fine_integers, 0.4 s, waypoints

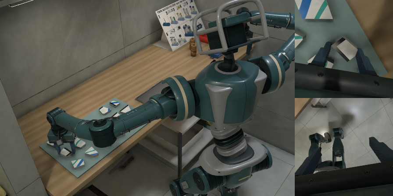R 293 -253 265, 0 0 -100, 0 -100 0, 110. L 245 677 28, 0 0 -100, 39 92 0, 57. Base. Camera -832 646 1033, 76 -27 -59, -37 -93 -6
29268,-25268,26487,-31415,9,5,11000,24464,67750,2823,6226,30776,73,5658,0,0,0

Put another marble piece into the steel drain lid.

29254,-25263,26495,-31412,10,4,11000,25519,65760,5328,8901,30102,65,4859,-8,4,1
